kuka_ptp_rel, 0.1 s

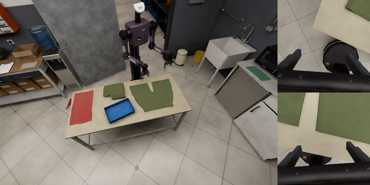R joints -4 1 -14 97 0 -93 13, 421 -141 121, 0 0 -100, 0 -100 0, 110. L joints -4 0 9 98 4 -94 -12, 426 284 127, 0 0 -100, 0 -100 0, 110. Torso joints 930. Base. Camera 1430 -806 1329, -54 29 -79, 52 85 -4

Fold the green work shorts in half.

R: PTP_REL {A1 -0.09, A2 0.02, A3 0.01, A4 0.12, A5 0.00, A6 0.00, A7 -0.01}
L: PTP_REL {A1 -0.09, A2 -0.01, A3 -0.02, A4 0.12, A5 0.00, A6 -0.01, A7 0.01}
SET_base({forward 24.1, left -2.3, turn_left 1.73})
